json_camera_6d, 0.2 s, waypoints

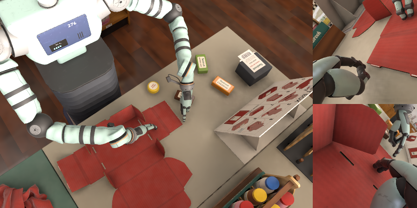R -69 143 1184, 1 44 90, 85 -48 22, 81, tips 13 -32 89, 17 110 90, 3 112 90. L 130 29 1231, 1 55 84, -14 -83 54, 0, tips 27 -66 80, 24 -92 102, 4 -33 54. Base. Camera 1123, 1 -44 -90
{"right": {"position": [-0.069, 0.143, 1.184], "rotation": [-0.527, -0.762, 0.377, 0.850, -0.479, 0.220], "gripper": 0.081, "thumb": [0.013, -0.032, 0.089], "index": [0.017, 0.110, 0.090], "middle": [0.003, 0.112, 0.090]}, "left": {"position": [0.130, 0.029, 1.231], "rotation": [-0.991, 0.117, -0.069, -0.136, -0.829, 0.542], "gripper": 0.000, "thumb": [0.027, -0.066, 0.080], "index": [0.024, -0.092, 0.102], "middle": [0.004, -0.033, 0.054]}, "base": [0.000, 0.000, 0.000]}

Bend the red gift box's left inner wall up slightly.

{"right": {"position": [-0.070, 0.149, 1.193], "rotation": [-0.527, -0.765, 0.370, 0.850, -0.473, 0.231], "gripper": 0.081, "thumb": [0.013, -0.028, 0.092], "index": [0.018, 0.110, 0.090], "middle": [0.003, 0.100, 0.097]}, "left": {"position": [0.129, 0.036, 1.240], "rotation": [-0.991, 0.118, -0.070, -0.137, -0.829, 0.542], "gripper": 0.000, "thumb": [0.027, -0.066, 0.079], "index": [0.025, -0.093, 0.101], "middle": [0.004, -0.033, 0.054]}, "base": [0.000, 0.000, 0.000]}
